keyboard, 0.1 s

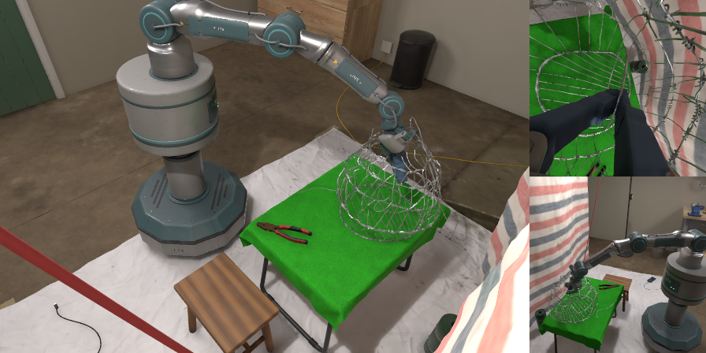R 445 811 890, 27 91 -32, 8 -35 -93, 0. Camera 1394, 0 67 74, 100 0 0

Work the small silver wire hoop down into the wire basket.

-
